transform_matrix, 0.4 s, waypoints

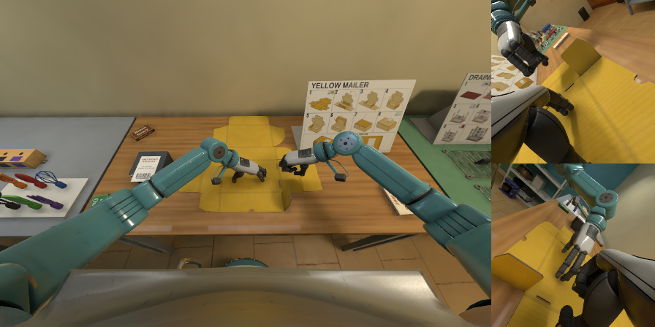R 451 -154 74, 5 15 -99, 19 97 16, 6, tips 16 17 106, 20 34 76, 6 44 74. L 453 -13 15, 5 -2 -100, -8 100 -3, 96, tips 15 10 122, 21 -103 125, 4 -104 125. Base. Head 0 55. Camera 125 0 593, 58 0 -82, 0 -100 0
right matrix: -0.981 0.189 0.051 0.451 0.195 0.969 0.152 -0.154 -0.021 0.159 -0.987 0.074; gripper: 0.006; thumb: 0.016 0.017 0.106; index: 0.020 0.034 0.076; middle: 0.006 0.044 0.074
left matrix: -0.995 -0.085 0.045 0.453 -0.086 0.996 -0.024 -0.013 -0.043 -0.027 -0.999 0.015; gripper: 0.096; thumb: 0.015 0.010 0.122; index: 0.021 -0.103 0.125; middle: 0.004 -0.104 0.125
base: 0.000 0.000 0.000
head: -0.001 0.956

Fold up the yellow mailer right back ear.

right matrix: -0.950 0.281 0.134 0.536 0.293 0.952 0.086 -0.196 -0.104 0.121 -0.987 0.049; index: 0.020 0.033 0.076
left matrix: -0.995 -0.091 0.033 0.452 -0.091 0.996 -0.002 -0.009 -0.032 -0.005 -0.999 0.002; gripper: 0.083; thumb: 0.017 0.004 0.123; middle: 0.003 -0.097 0.127
